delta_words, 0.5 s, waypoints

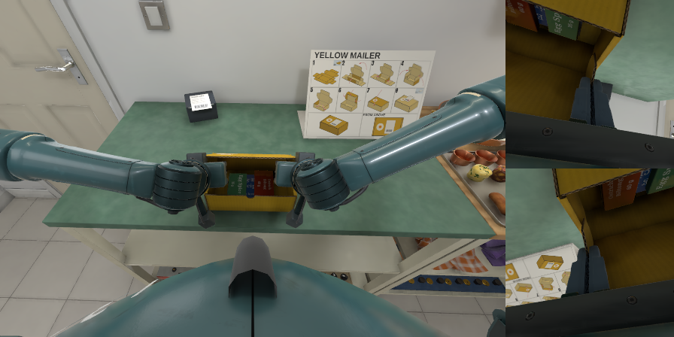R 102 384 343, 0 67 74, -100 -5 4, 2. L -108 385 342, 1 67 74, -100 5 -3, 2. Base. Head 0 48. Camera 521, 0 74 67, 100 0 0

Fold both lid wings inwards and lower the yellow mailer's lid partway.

R right 1 down 1 tipaway 0 close 2 L right 0 open 12 B500500500 E500499
